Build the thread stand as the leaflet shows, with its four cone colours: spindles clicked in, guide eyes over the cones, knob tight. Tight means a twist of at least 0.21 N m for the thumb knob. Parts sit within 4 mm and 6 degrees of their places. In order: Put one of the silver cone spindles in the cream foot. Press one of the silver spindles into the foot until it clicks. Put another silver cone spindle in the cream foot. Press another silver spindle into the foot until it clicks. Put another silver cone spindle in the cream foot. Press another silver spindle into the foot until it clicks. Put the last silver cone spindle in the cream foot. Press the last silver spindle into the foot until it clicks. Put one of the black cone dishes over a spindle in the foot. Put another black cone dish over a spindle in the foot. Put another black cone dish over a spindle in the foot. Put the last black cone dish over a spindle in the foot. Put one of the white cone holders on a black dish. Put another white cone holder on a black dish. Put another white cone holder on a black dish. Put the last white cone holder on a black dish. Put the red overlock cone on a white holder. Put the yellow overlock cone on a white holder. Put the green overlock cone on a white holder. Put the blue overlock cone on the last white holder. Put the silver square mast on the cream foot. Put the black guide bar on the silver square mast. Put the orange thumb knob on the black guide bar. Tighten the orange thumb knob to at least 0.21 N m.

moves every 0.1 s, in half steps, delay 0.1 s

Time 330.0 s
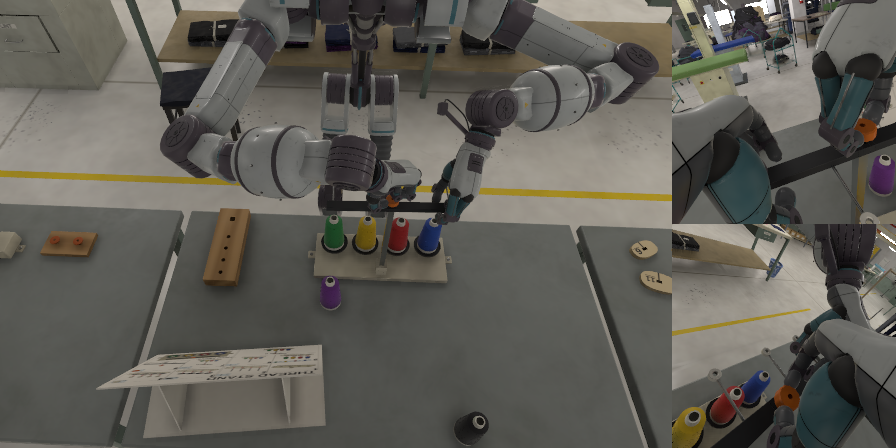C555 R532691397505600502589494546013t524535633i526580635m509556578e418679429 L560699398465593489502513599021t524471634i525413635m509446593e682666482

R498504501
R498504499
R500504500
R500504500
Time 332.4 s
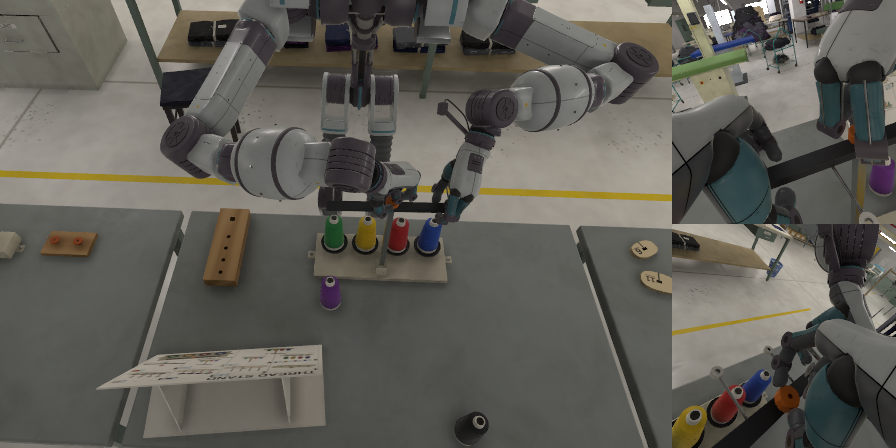C555 R532692397505600502589494546003t509541633i540574635m509556585e418680429 L560699398465593489502513599021t524471634i525413635m509446593e682666482

Rt507503499i496495498
Rt508503498i495496497
Rt509503498i494496497m500500501
Rt509503497i493497497
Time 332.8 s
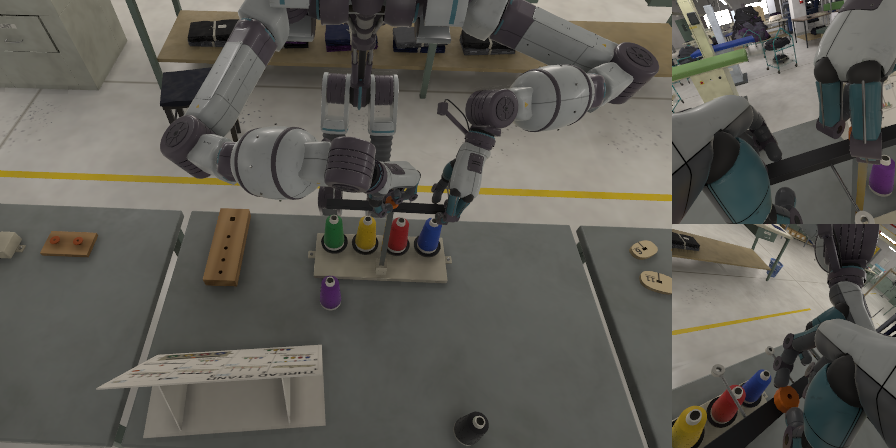C555 R532692397505600502588494546006t513539633i538576636m508556586e418680429 L560699398465593489502513599021t524471634i525413635m509446593e682666482

Rt510504497i493496497
Rt509505497i493495497
Rt508505497i495494497
Rt506505498
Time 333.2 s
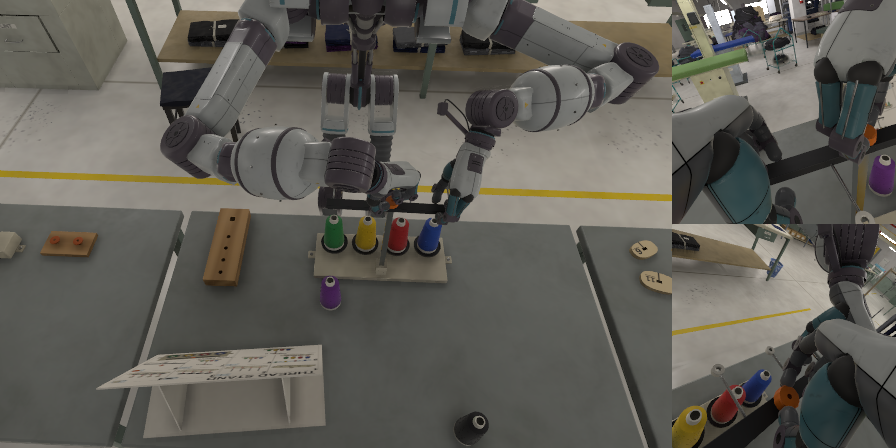C555 R532692397505600502588494546011t521537633i528580636m508556587e418680429 L560699398465593489502513599021t524471634i525413635m509446593e682666482

Rt502498500i499502500
Rt501497500i500504500
Rt499497500i502504500
Rt493499500i506501500
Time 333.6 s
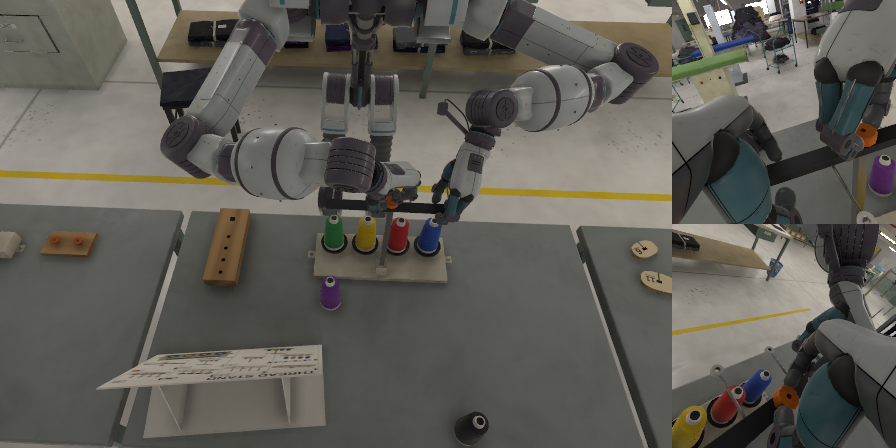C555 R532692397505600502588494546016t524534633i527583636m508556587e418680429 L560699398465593489502513599021t524471634i525413635m509446593e682666482

Rt487501500i512497500
Rt485504500i514494500
Rt489505499i509493499
Rt497507499i503493499
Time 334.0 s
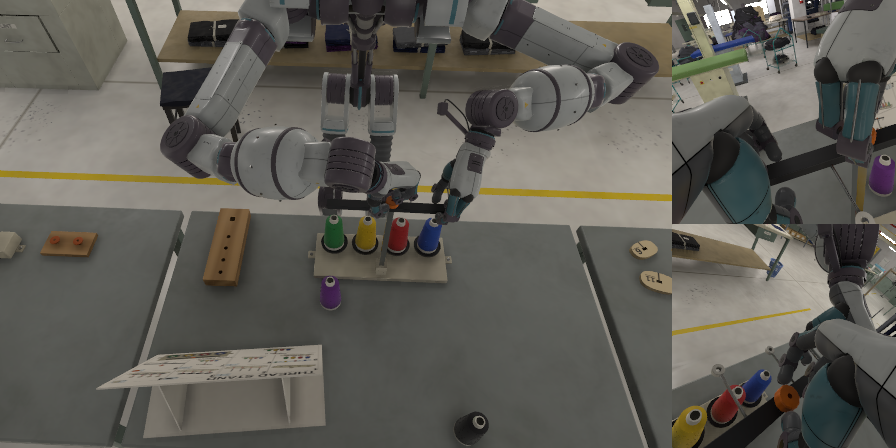C555 R532692397505600502588494546012t510535633i541580636m508556587e418680429 L560699398465593489502513599021t524471634i525413635m509446593e682666482

Rt503508499i496492498
Rt506509499i495492498
Rt506505499
Rt506504499i496495498
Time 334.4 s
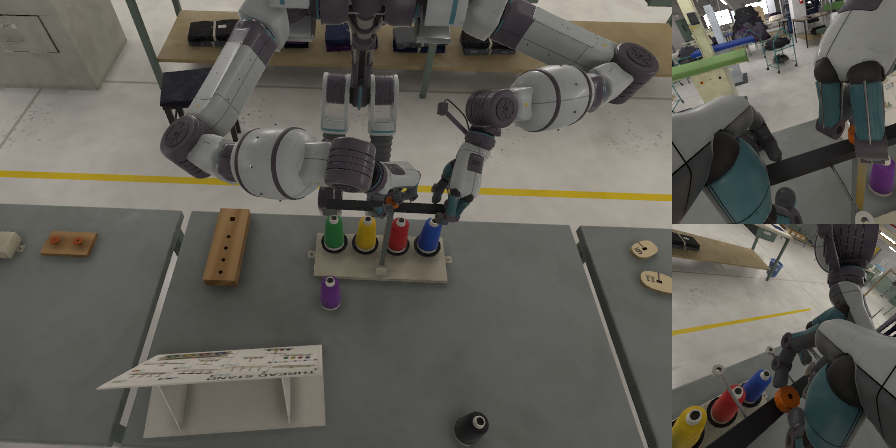C555 R532692397505600502589494546003t509541633i540574635m508556587e418680429 L560699398465593489502513599021t524471634i525413635m509446593e682666482

Rt507503498i495496497
Rt508503498i493497497
Rt509503498i493497497
Rt510504498i493496497
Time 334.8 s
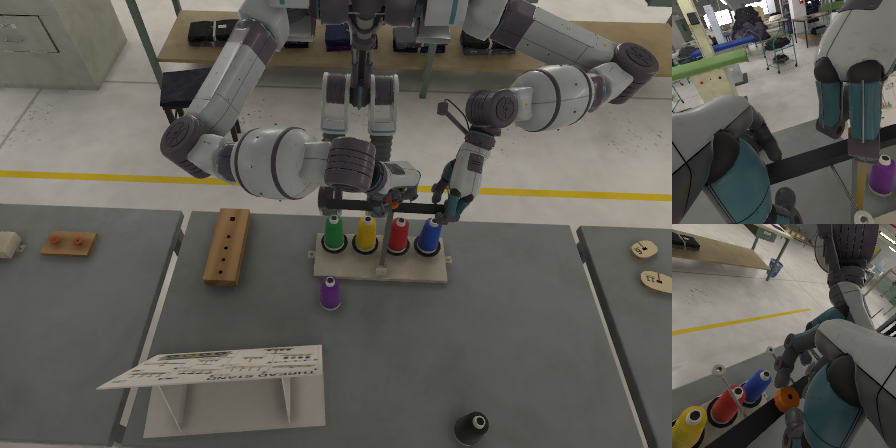C555 R532692398505600502588494546008t514538633i536577636m508556587e418680429 L560699398465593489502513599021t524471634i525413635m509446593e682666482

Rt510504498i494495497
Rt508505498i494494497
Rt506505498
Rt502498499i498501499
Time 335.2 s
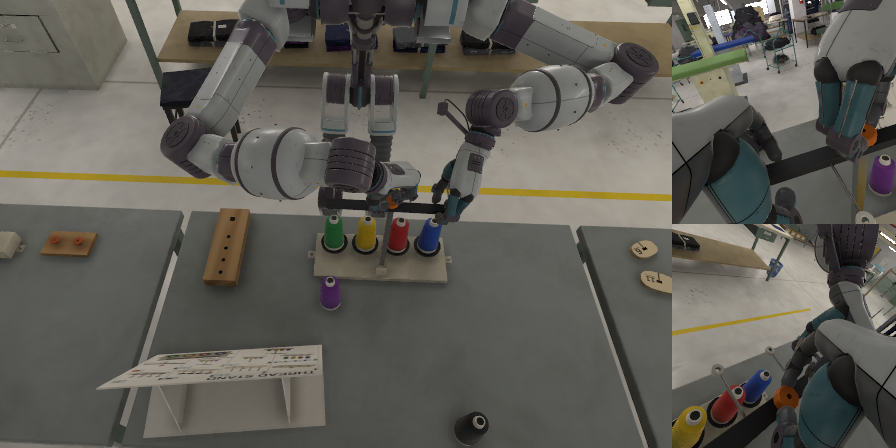C555 R532692397505600502588494546011t523536633i527580636m508556587e418680429 L560699398465593489502513599021t524471634i525413635m509446593e682666482

Rt501497499i500504499
Ri501504500
Rt496499500i504502500
Rt490500500i510499500
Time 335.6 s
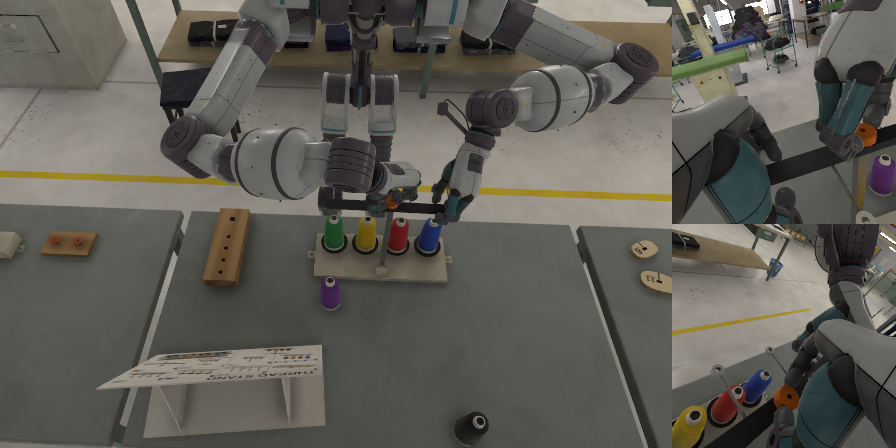C555 R532692397505600502589494546016t524533632i527583635m508556587e418680429 L560699398465593489502513599021t524471634i525413635m509446593e682666482

Rt485503501i514495500
Rt486505500i511494500
Rt493506500i505493500
Rt501508499i499493499
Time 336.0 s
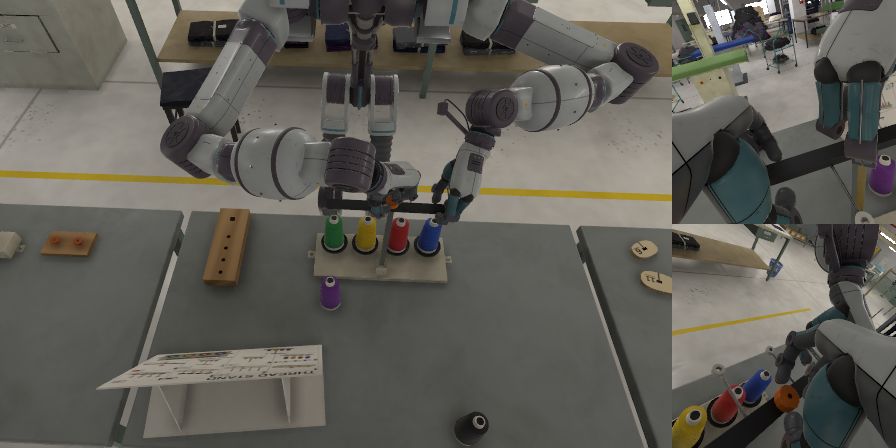C555 R532692397505600502588494546010t508536633i542578636m508556587e418680429 L560699398465593489502513599021t524471634i525413635m509446593e682666482

Rt506509499i496491498
Rt507506499i495493498
Ri495495498
Rt507503498i495496497
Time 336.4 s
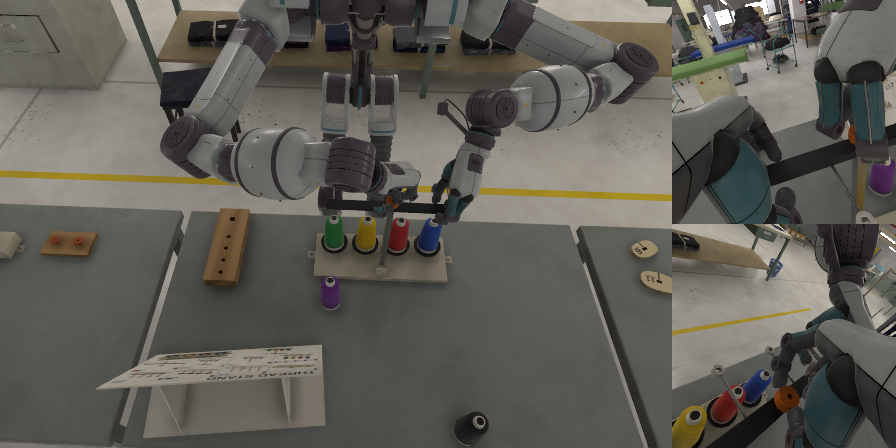C555 R532692397505600502589494546003t510541633i540574636m508556587e418680429 L560699398465593489502513599021t524471634i525413635m509446593e682666482

Rt508503498i495496497
Rt509503498i494497497
Rt509504498i493496497
Rt510504498i493496497
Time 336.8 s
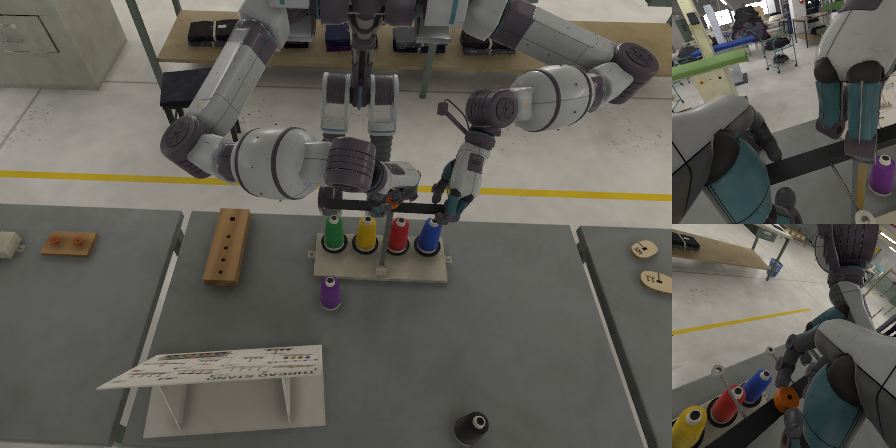C555 R532692397505600502588494546009t515538633i535577636m508556587e418680429 L560699398465593489502513599021t524471634i525413635m509446593e682666482

Rt509505498i494495497
Rt508505498i495493497
Rt504498499i497499499
Rt502498499i499502499
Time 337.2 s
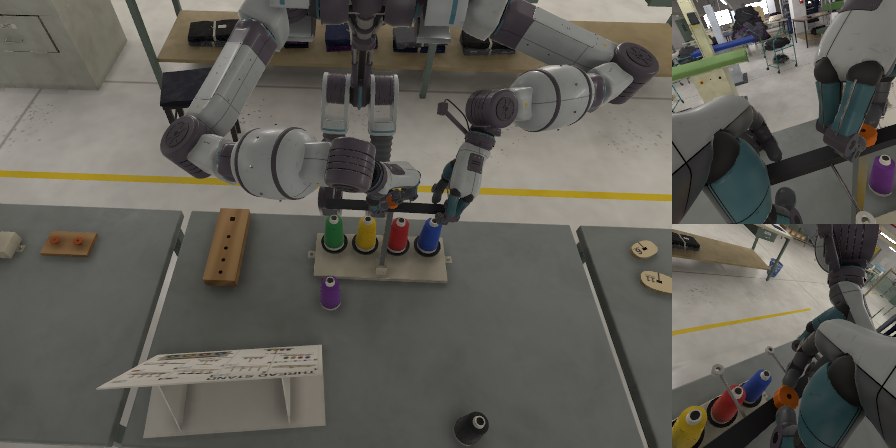C555 R532692397505600502588494546012t524536634i526580636m508556587e418680429 L560699398465593489502513599021t524471634i525413635m509446593e682666482

Rt500497499i500504499
Rt498498500i503503500
Rt492500500i508500500
Rt486502500i513497500
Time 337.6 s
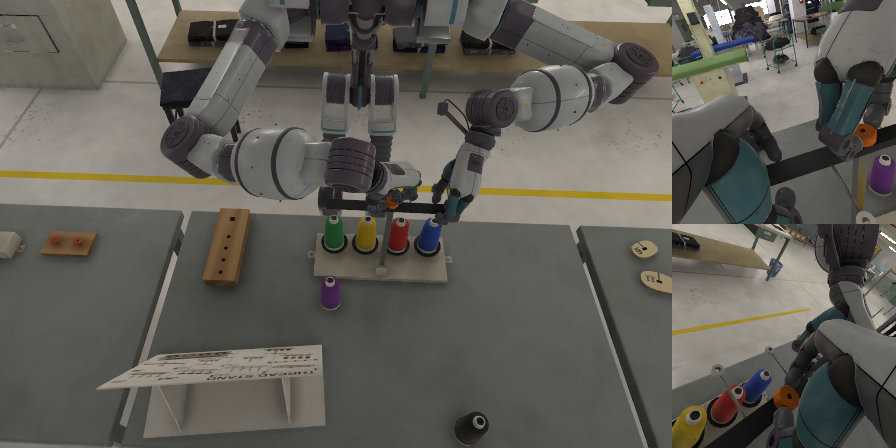C555 R532692397505600502589494546017t523532633i528584635m508556587e418680429 L560699398465593489502513599021t524471634i525413635m509446593e682666482

Rt485505500i513494500
Rt491505500i508494500
Rt498507500i501493499
Rt504508499i496492498
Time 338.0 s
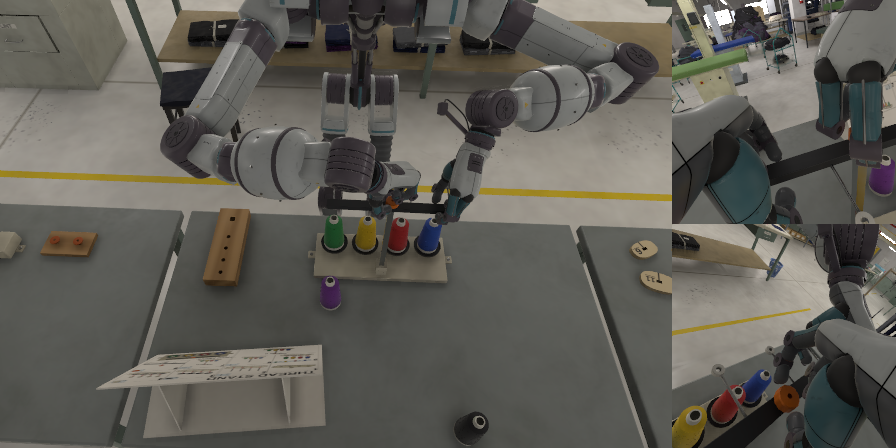C555 R532692397505600502588494546009t508537633i542578636m508556587e418680429 L560699398465593489502513599021t524471634i525413635m509446593e682666482

Rt506509498i495491497
Rt506505499i496494498
Rt506504499i496495498
Rt508503499i495496498
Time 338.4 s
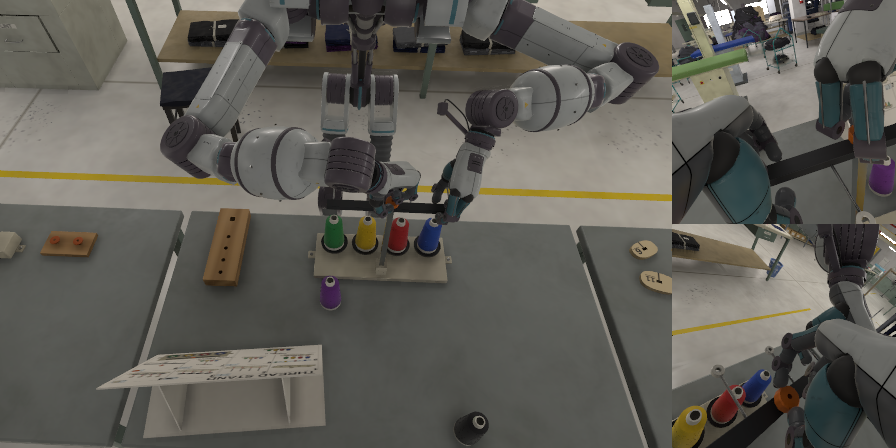C555 R532692397505600502589494546004t510541633i540574635m508556587e418680429 L560699398465593489502513599021t524471634i525413635m509446593e682666482

Rt509503498i494497497
Rt510503498i493497497
Rt510504497i493496497
Rt510505497i494495497
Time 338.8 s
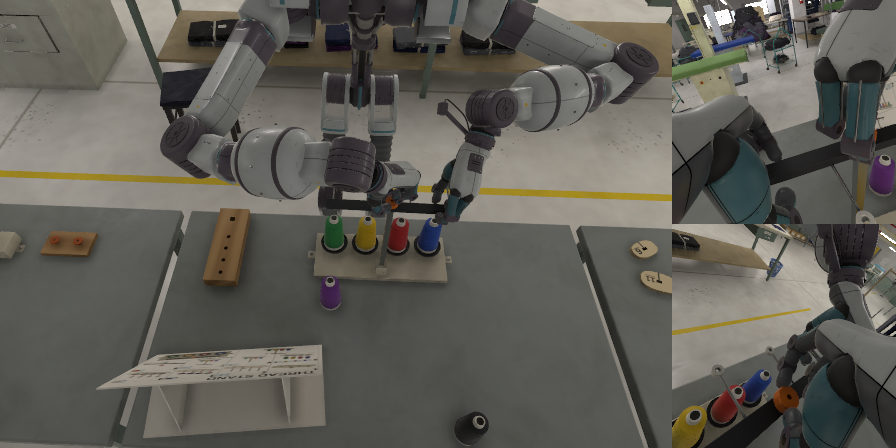C555 R532692397505600502588494546009t516537634i534578636m508556587e418680429 L560699398465593489502513599021t524471634i525413635m509446593e682666482

Rt508505497i495494497
Rt507505497
Rt502498500i498501500
Rt501497500i499504500
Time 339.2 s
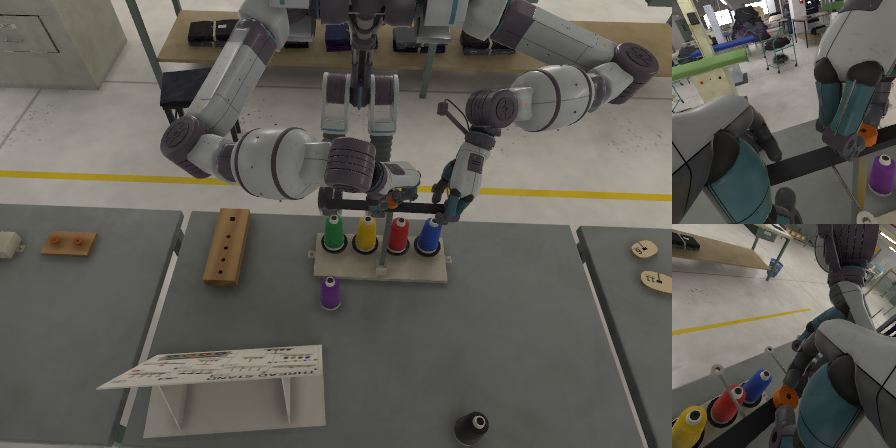C555 R532692397505600502588494546012t524536633i527580636m508556587e418680429 L560699398465593489502513599021t524471634i525413635m509446593e682666482

Rt499497500i501504500
Rt495499499i506502499
Rt488501500i511498500
Rt485504500i514494500
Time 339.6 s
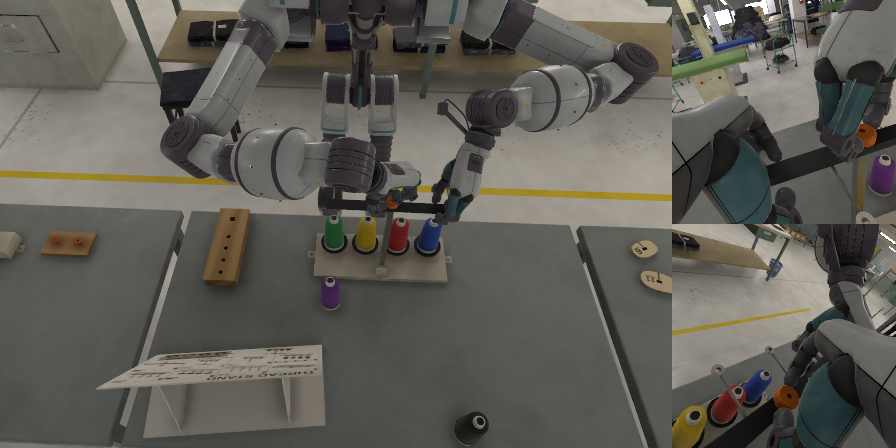C555 R532692397505600502589494546017t521533633i530584635m508556587e418680429 L560699398465593489502513599021t524471634i525413635m509446593e682666482

Rt488505500i510493500
Rt495506500i504493499
Rt502508499i498493498
Rt506509499i495492498
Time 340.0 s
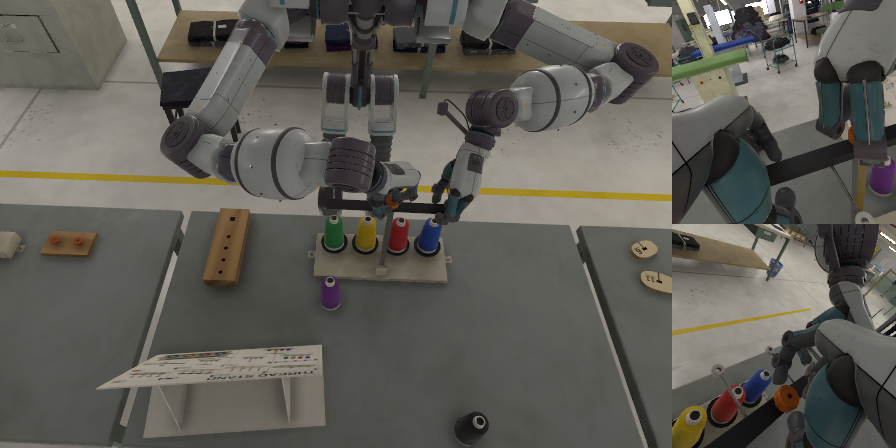C555 R532692397505600502588494546007t508539633i542576635m508556587e418680429 L560699398465593489502513599021t524471634i525413635m509446593e682666482

Rt506506499i495494498
Rt506504499
Rt507503498i495496497
Rt508503498i494496497
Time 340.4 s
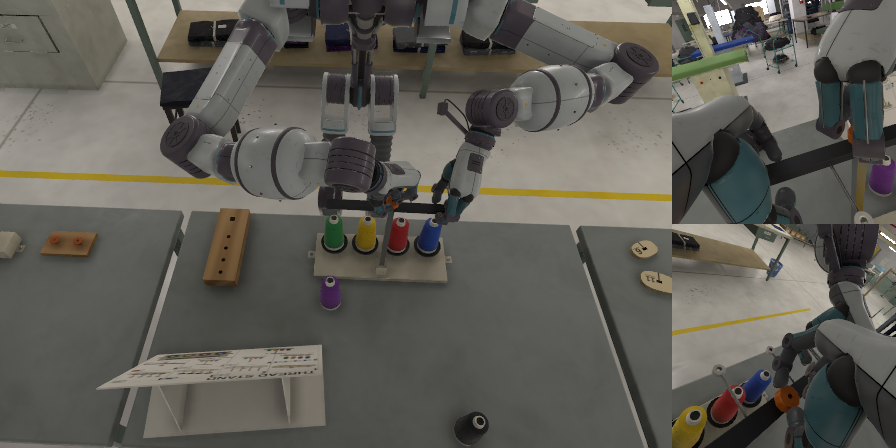C555 R532692398505600502589494546004t511541633i539575635m508556587e418680429 L560699398465593489502513599021t524471634i525413635m509446593e682666482

Rt509503498i493496497
Rt509504498i493496497
Rt510505497i494495497
Rt509505497i495494497
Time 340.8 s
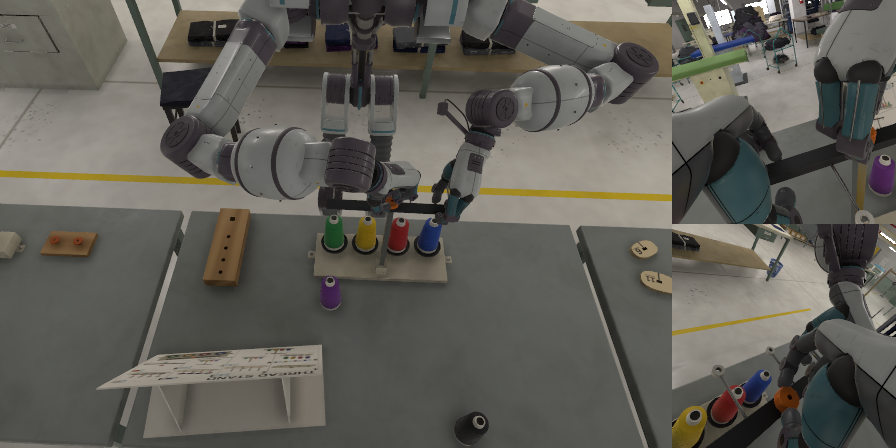C555 R532692398505600502588494546010t518537634i532579636m508556587e418680429 L560699398465593489502513599021t524471634i525413635m509446593e682666482

Ri496494497
Rt503498499i497500499
Rt501497499i499503499
Rt500497500i500504500
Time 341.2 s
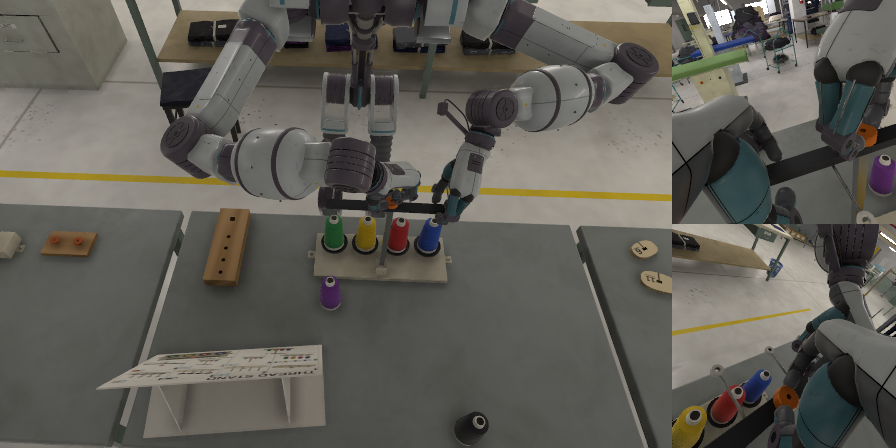C555 R532692397505600502588494546013t524535633i526580636m508556587e418680429 L560699398465593489502513599021t524471634i525413635m509446593e682666482

R500500500t497498500i504503500
Rt491500500i509500500
Rt485503500i513496500
Rt485505500i512494500
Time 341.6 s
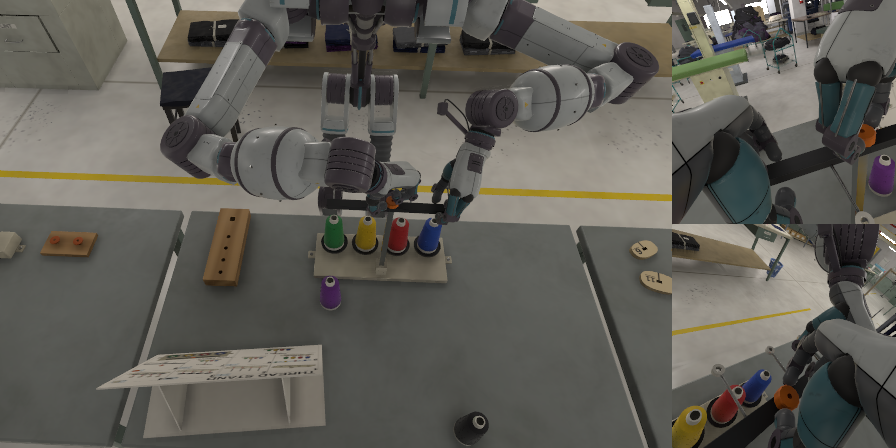C555 R532692397505600502589494546016t518533633i533583635m508556587e418680429 L560699398465593489502513599021t524471634i525413635m509446593e682666482

Rt492506500i507493500
Rt500507500i500493499
Rt506509499i496492498
Rt506508498i495492497
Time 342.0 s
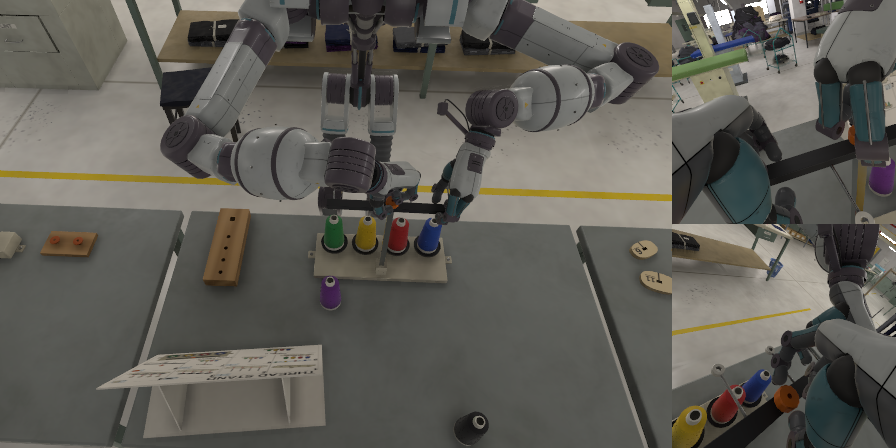C555 R532692397505600502589494546005t508540633i541575635m508556587e418680429 L560699398465593489502513599021t524471634i525413635m509446593e682666482

Rt506505499i496495498
Rt506503499i495495498
Rt508503498i494496497
Rt509503498i494496497
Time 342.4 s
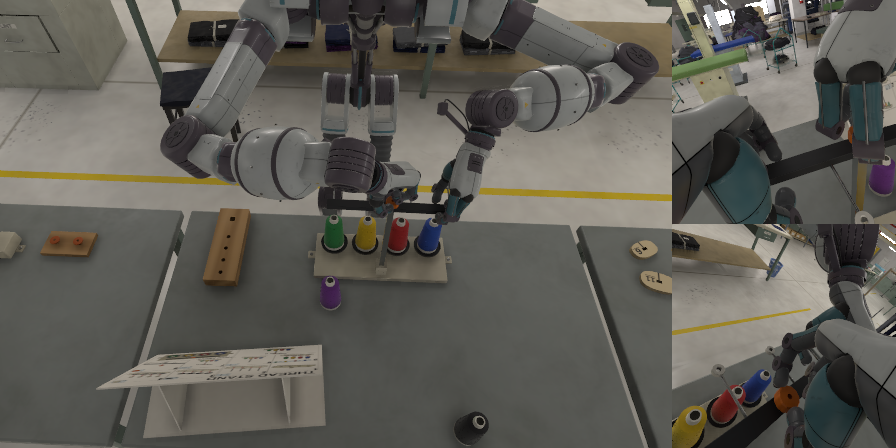C555 R532692397505600502589494546005t511540633i539575636m508556587e418680429 L560699398465593489502513599021t524471634i525413635m509446593e682666482

Rt510503498i494497497
Rt510504497i493496497
Rt509505497i493495497
Rt508505497i495494497
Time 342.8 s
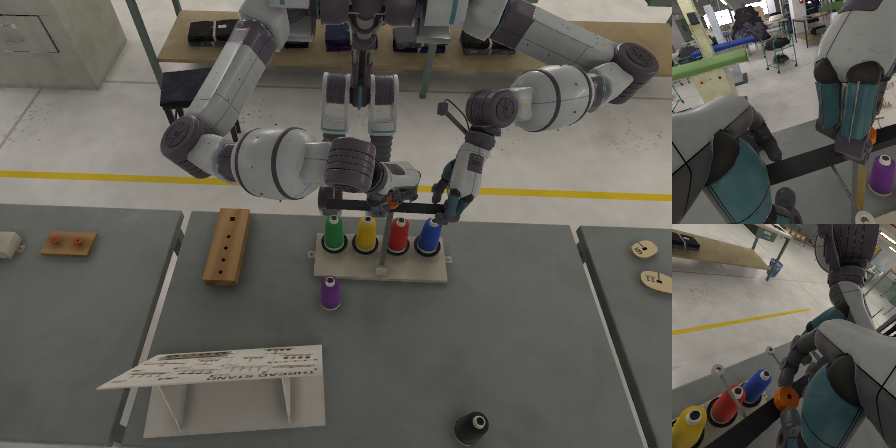C555 R532692397505600502588494546011t519537633i531580636m508556587e418680429 L560699398465593489502513599021t524471634i525413635m509446593e682666482

Ri497493497
Rt502498500i499501500
Rt500497500i500504500
Rt498497500i502504500
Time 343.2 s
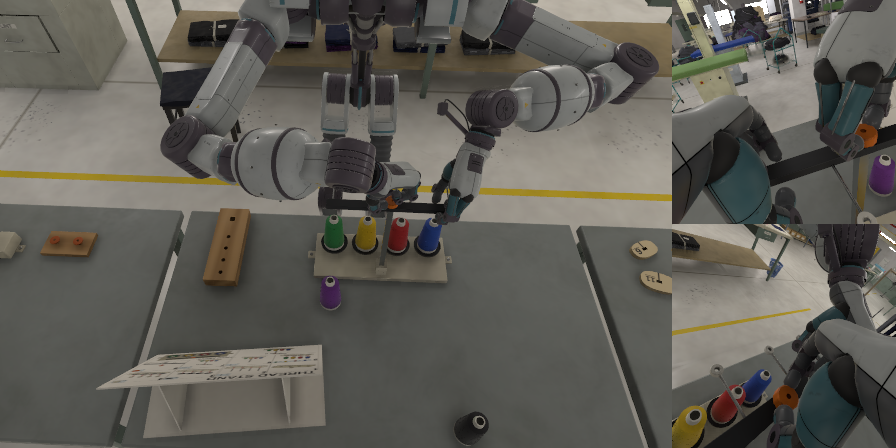C555 R532693397505600502588494546014t525535633i526581636m508556587e418680429 L560699398465593489502513599021t524471634i525413635m509446593e682666482

Rt493499499i507501499
Rt487501500i512497500
Rt485504500i514494500
Rt489505500i509494500
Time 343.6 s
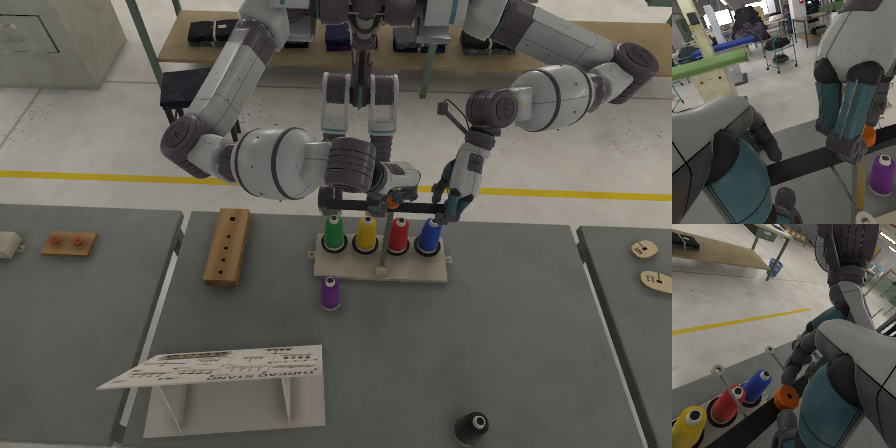C555 R532692397505600502588494546015t515534633i536582636m508556587e418680429 L560699398465593489502513599021t524471634i525413635m509446593e682666482

Rt497507500i502493499
Rt503508499i496492498
Rt506509498i495491497
Rt506505499i496494498
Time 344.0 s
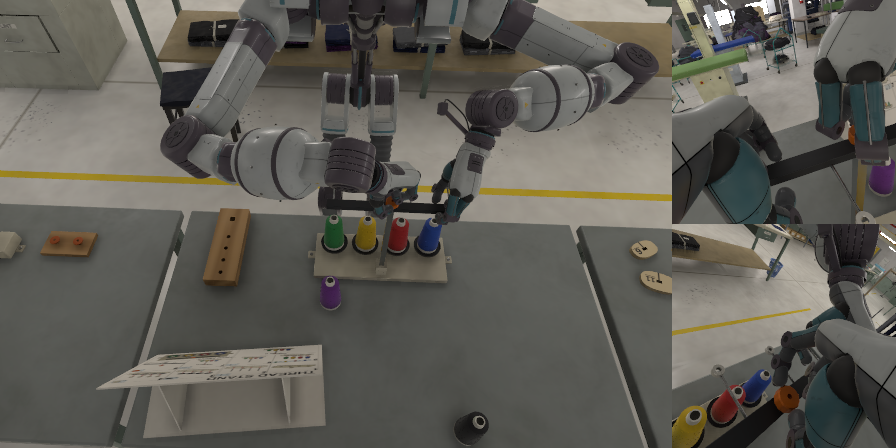C555 R532692397505600502589494546004t509541633i540574635m508556587e418680429 L560699398465593489502513599021t524471634i525413635m509446593e682666482

Rt506504499i496496498
Rt507503499i495496498
Rt508503498i494497497
Rt510503498i494497497
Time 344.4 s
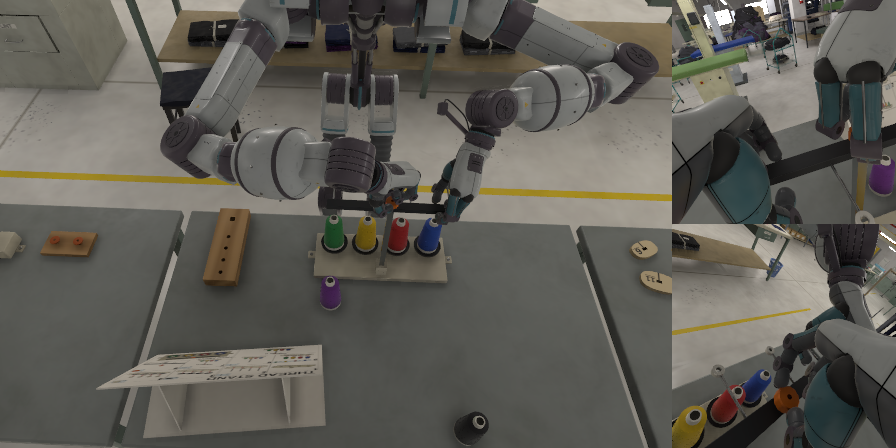C555 R532692397505600502589494546006t511540633i538575636m508556587e418680429 L560699398465593489502513599021t524471634i525413635m509446593e682666482

Rt510504497i493497497
Rt510504497i493496497
Rt509505497i494494497
Rt507505498
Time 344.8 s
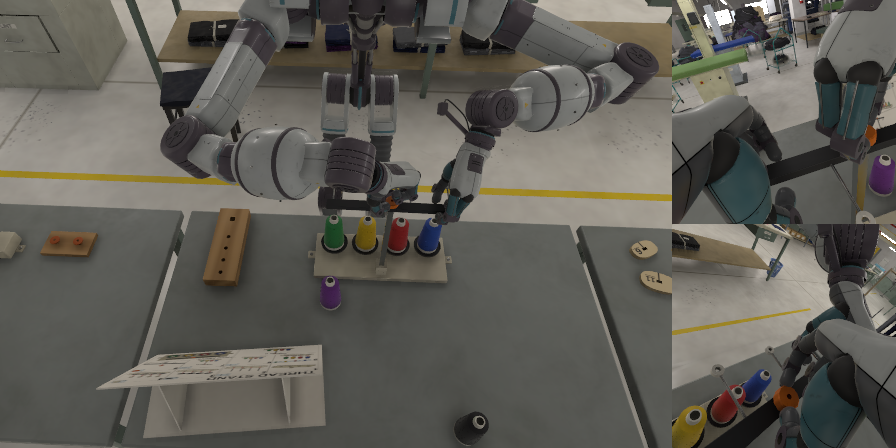C555 R532692397505600502588494546011t520537633i529580636m508556587e418680429 L560699398465593489502513599021t524471634i525413635m509446593e682666482

Rt503498500i498500500
Rt501497500i499503500
Rt500497499i500504499
Rt496498499i505502499
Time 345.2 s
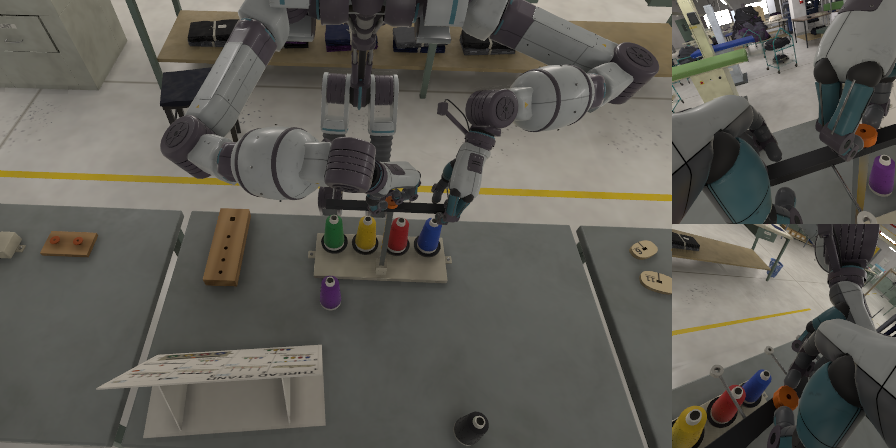C555 R532692397505600502588494546015t524534633i526582636m508556587e418680429 L560699398465593489502513599021t524471634i525413635m509446593e682666482

Rt490500500i511499500
Rt485503500i514495500
Rt486505500i511494500
Rt493506500i505493500
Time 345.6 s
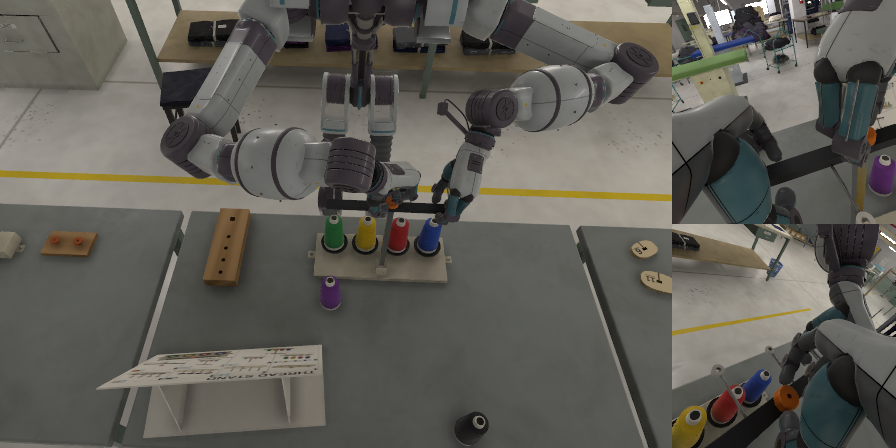C555 R532692397505600502588494546014t511534633i539581635m508556587e418680429 L560699398465593489502513599021t524471634i525413635m509446593e682666482

Rt501508500i499493499
Rt506509499i495491498
Rt507507499
Rt506505499i496495498
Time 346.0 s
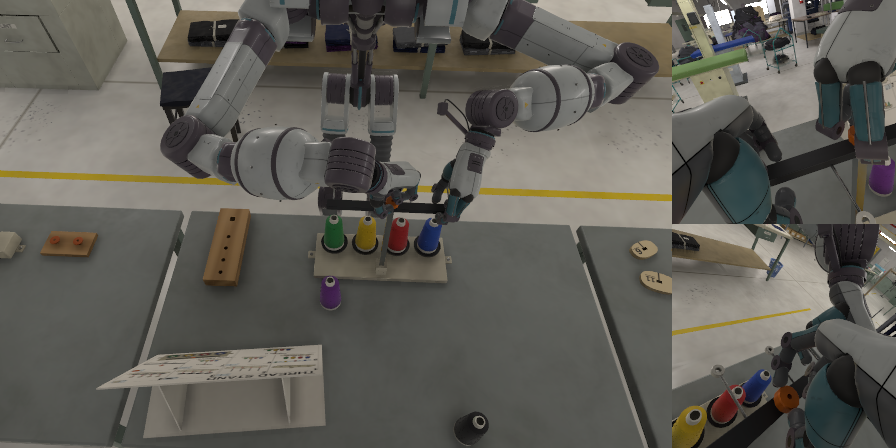C555 R532692397505600502589494546003t509541633i540574635m508556587e418680429 L560699398465593489502513599021t524471634i525413635m509446593e682666482

Rt507504498i496496497
Rt508503498i494496497
Rt509503498i493496497
Rt510503498i493496497
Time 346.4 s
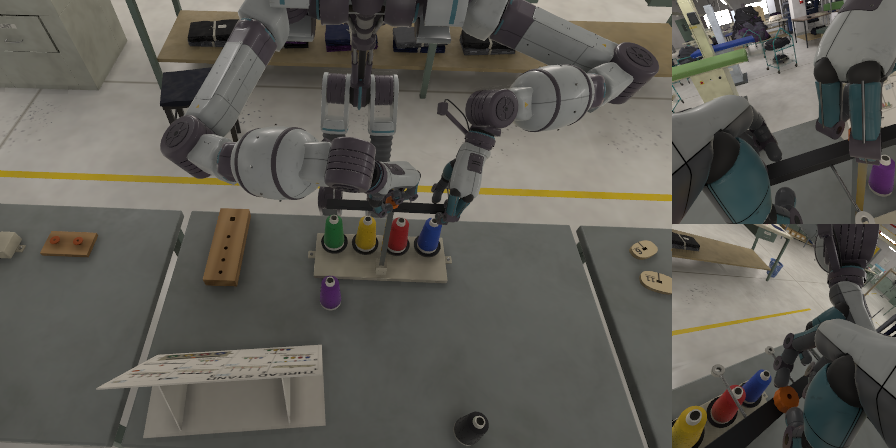C555 R532692397505600502588494546007t513539633i537576636m508556587e418680429 L560699398465593489502513599021t524471634i525413635m509446593e682666482

Rt509504497i493496497
Rt509505497i494495497
Rt507505497i495494497
Rt503498500i497500500
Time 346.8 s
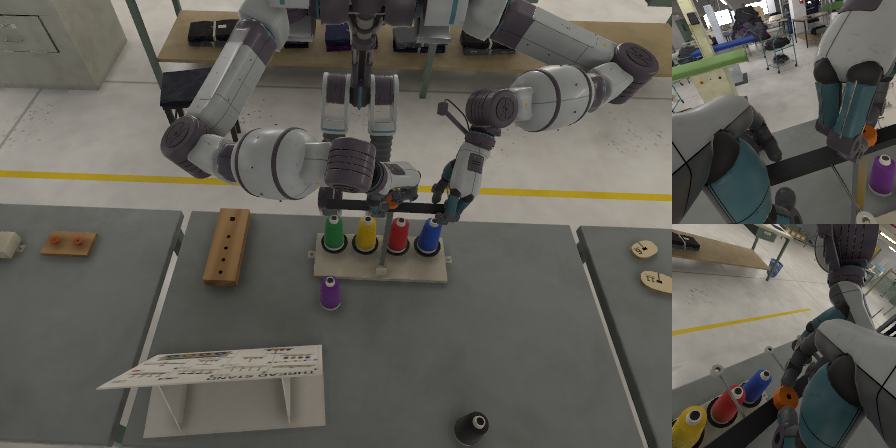C555 R532692397505600502588494546011t522536633i528580636m508556587e418680429 L560699398465593489502513599021t524471634i525413635m509446593e682666482

Rt501498500i499502500
Rt500497500i500504500
Rt498498499i503503499
Rt492499499i508501499
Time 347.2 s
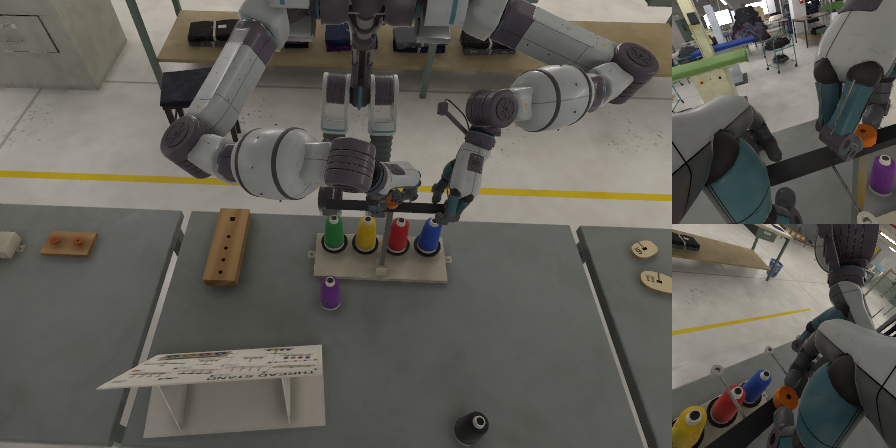C555 R532692397505600502589494546016t524533633i526583636m508556587e418680429 L560699398465593489502513599021t524471634i525413635m509446593e682666482

Rt487502500i513497500
Rt485505500i513494500
Rt491506500i508493500
Rt498507500i501493499
